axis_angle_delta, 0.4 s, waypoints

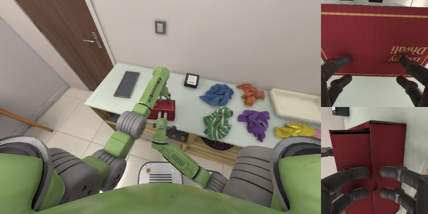R 458 -15 82, 85 -7 -53, -52 5 -85, 14, tips 18 -15 131, 18 15 131, -18 15 130, -18 -17 131. L 571 -4 120, 4 -1 -100, 7 100 0, 80, tips 19 48 147, 18 -48 146, -18 -48 147, -18 48 146. Base. Head 0 57. Camera 103 0 761, 54 0 -84, 0 -100 0

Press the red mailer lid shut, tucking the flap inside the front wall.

right position: -2.6 -3.7 0.8; rotation: 0.47 0.59 -0.66 0.1; thumb: 0.0 0.0 0.0; index: 0.0 0.0 0.0; middle: 0.0 0.0 0.0; ring: 0.0 0.2 -0.1
left position: -0.8 0.2 0.3; rotation: 0.12 -0.82 -0.56 2.3; gripper: 7.9; thumb: 0.0 0.0 0.0; index: 0.0 0.1 0.0; middle: 0.0 0.0 0.0; ring: 0.0 0.0 0.0
base: 0.0 0.0 0.0
head: -0.1 0.0
